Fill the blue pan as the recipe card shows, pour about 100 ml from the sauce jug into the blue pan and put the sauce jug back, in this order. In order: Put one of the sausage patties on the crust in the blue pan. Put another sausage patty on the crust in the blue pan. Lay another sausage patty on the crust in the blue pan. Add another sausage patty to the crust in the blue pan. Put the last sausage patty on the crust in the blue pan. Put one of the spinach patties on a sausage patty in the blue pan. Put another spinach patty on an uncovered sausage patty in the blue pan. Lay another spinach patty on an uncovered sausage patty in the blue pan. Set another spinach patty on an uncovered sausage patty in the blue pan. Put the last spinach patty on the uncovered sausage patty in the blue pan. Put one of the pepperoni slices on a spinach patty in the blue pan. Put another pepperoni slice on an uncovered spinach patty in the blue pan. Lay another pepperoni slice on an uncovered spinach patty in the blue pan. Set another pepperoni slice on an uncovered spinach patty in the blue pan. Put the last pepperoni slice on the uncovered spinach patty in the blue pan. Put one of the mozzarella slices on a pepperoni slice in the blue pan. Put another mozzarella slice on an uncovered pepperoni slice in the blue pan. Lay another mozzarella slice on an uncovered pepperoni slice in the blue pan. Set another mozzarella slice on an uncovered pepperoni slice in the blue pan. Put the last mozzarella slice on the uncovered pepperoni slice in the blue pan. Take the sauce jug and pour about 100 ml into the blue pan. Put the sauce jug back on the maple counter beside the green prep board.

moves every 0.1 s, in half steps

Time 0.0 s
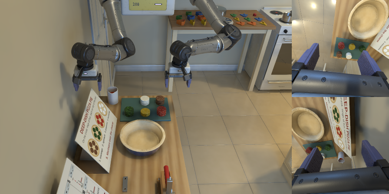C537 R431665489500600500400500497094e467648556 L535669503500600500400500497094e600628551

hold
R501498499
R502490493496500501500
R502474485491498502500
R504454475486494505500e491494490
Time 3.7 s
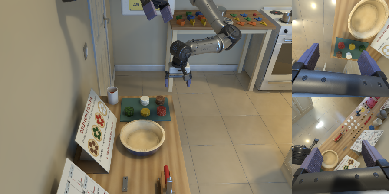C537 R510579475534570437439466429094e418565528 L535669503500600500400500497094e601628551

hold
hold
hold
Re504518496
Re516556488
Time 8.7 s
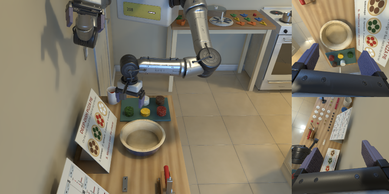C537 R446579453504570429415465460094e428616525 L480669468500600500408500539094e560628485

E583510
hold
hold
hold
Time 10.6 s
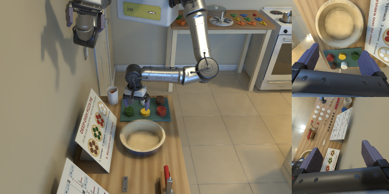C537 R446579453504570429415466460094e428616525 L487696495509600498406509533094e565647500

L530574624496492496500e526562578
L532564632498490500500e530558586
L532552636498490502500e532554592
L532540638498488502500e532548594
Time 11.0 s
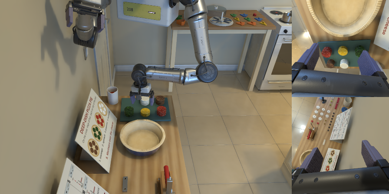C537 R446579453504570429415466460094e428616525 L494710522510599496404511526094e571660518

L530528638500486504500e532540596
L530516634500486506500e532532596
L528506628500486506500e532526596
L524496618502484506500e530518592
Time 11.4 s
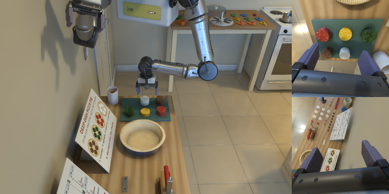C537 R446579454504570429415466460094e428616525 L501714551507600496402507516094e578667539

L522488606502484506500e528510584
L520484594502484506500e528506578
L518482582502486506500e524502568
L514480566502488506500e520500558
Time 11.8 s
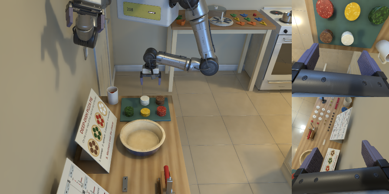C537 R446579454504570429415466460094e428616525 L505710572502600498400503504094e584669556

L512482552502488504500e516498548
L508486540502490502500e512496536
L506490526502494502500e508496522
L502494512e504498510
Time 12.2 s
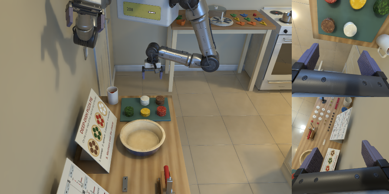C537 R446579454504570429415465460094e428616525 L507707581500600500400500497094e587668564

Le502500504
hold
hold
L506512498500500500475
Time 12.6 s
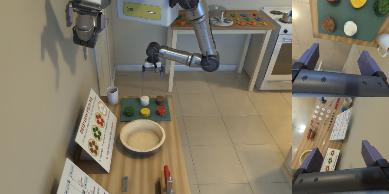C537 R446579453504570429415465460094e428616525 L507707581500600500400500497094e587668564

L512526498
L524548496
L532566496
L540578494e530486486
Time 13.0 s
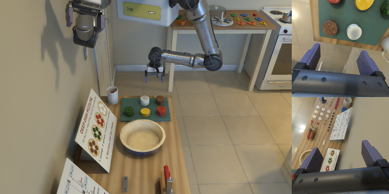C537 R446579453504570429415465460094e428616525 L512717580500600500400500497084e592666563

L540580496e524488486
L534572494e518490490
L530558498e512492494
L520542498
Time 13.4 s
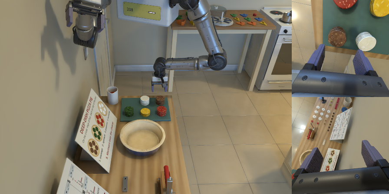C537 R446579453504570429415465460094e428616525 L519732579500600500400500497069e596664561

L512526498
L506512498
hold
hold
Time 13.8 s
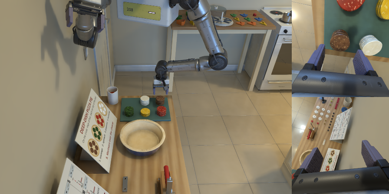C537 R446579453504570429415465460094e428616525 L521735579500600500400500497069e596663561

hold
L500508500500494500497
L502516500500488500500
L502524500500480500500
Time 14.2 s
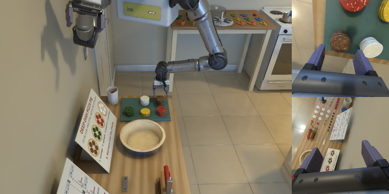C537 R446579453504570429415465460094e428616525 L521738579500600500400500491069e596664562

L502530498500476500500
L502534498500480500500
L500536498500488500497
L500530498
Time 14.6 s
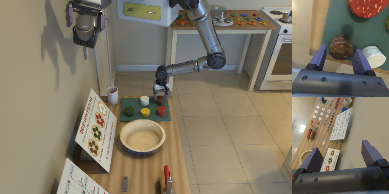C537 R446579454504570429415465460094e428616525 L521745579500600500402500478063e595664565

L500520500500498500497
L500510500
L500504500500500500497
hold
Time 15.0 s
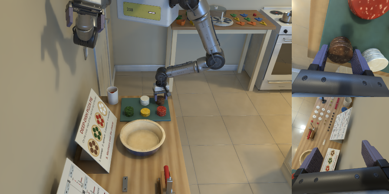C537 R446579453504570429415465460094e428616525 L521747579500600500402500478057e594665566

L500500498500500500497
L500500500
hold
hold
L500484498
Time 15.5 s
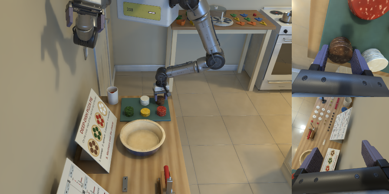C537 R446579453504570429415465460094e428616525 L521747578500600500402500478055e594665566

L498466490e510494486
L492452466500504500500e508494470
L482448440500510500500e504496454
L476464418500520500500e492498440
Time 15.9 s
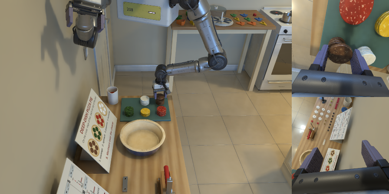C537 R446579454504570429415465460094e428616525 L520738572500600500402500481054e595664560

L474486402500526500500e480500428
L472498394500530500500e474500424
L472500394500530500500e472498424
L470500398500530500500e470494426
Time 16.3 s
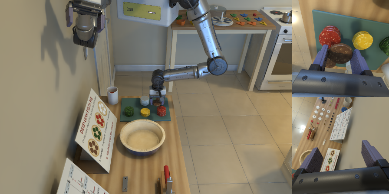C537 R446579453504570429415465460094e428616525 L514736550500600500400500502055e591664544

L472500396500530500500
L470500396500532500500
L470500398500532500500
L470500398500530500500
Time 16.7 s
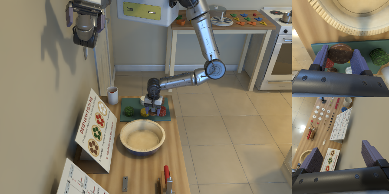C537 R446579453504570429415465460094e428616525 L507736528500600500403500525055e584662530

L472500398500530500500e464482436
L476502406500526500500e464482442
L478504420498522500500
L484508446500516500500
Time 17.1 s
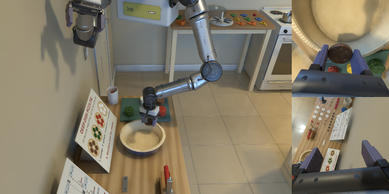C537 R446579453504570429415465460094e428616525 L502737508500600500410500544055e576658518

L490510466500510500500
L496508484
hold
L500500500
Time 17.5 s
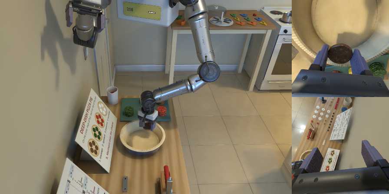C537 R446579454504570429415465460094e428616525 L500738504500600500412500548055e573658516

hold
L500502500
L502516502
L502534502
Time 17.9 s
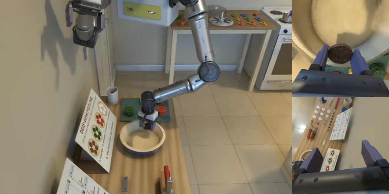C537 R446579453504570429415465460094e428616525 L500740504500600500412500547055e573658517

L502550502
L502556500
L502552500
L502542500
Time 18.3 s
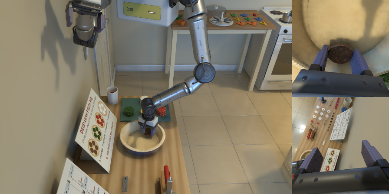C537 R446579454504570429415465460094e428616525 L501751504501600500412500548055e568661520

L500528500
L500516500500500500506
hold
L500502500
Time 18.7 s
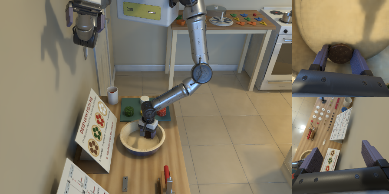C537 R446579453504570429415465460094e428616525 L501755504500600500412500548055e566663521

hold
hold
hold
L498482500
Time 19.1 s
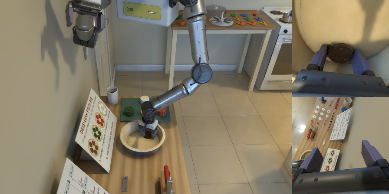C537 R446579454504570429415465460094e428616525 L501755504500600500412500547061e566663521

L498462498
L494436492e528480476
L494418496500498500508e532476474
L504428528500488500500e540486496
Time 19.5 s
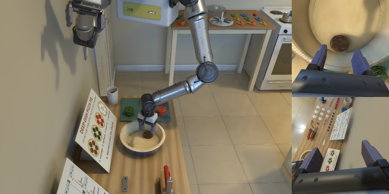C537 R446578453504570429415465460094e428616525 L500740503500600500411500546061e571659517

L516454570500480500500
L526482598500474500500
L528494602500472500500
L530500604500472500500
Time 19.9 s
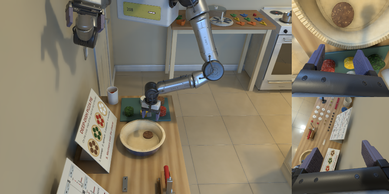C537 R446579453504570429415466460094e428616525 L505736523500600500404500528069e581661525

L530502606500472500500e536512560
L530502606500472500500e534510560
L530500604500472500500
L530500604502472500500
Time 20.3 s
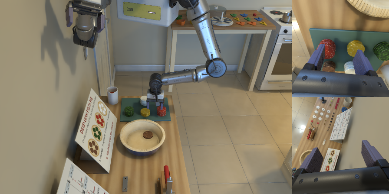C537 R446579453504570429415466460094e428616525 L512736546500600500400500508069e588663539

L530500604502472500500
L530502604500472500500e526502572
L528502604500472500500e524500570
L526504594500476500500e520498566
